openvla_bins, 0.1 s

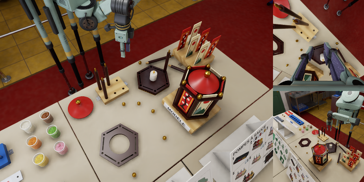R -61 -198 920, -2 55 84, 23 -81 54, 33. Base. Camera 902, 2 -55 -84

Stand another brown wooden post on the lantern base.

112 135 123 128 128 128 71 128 128 128
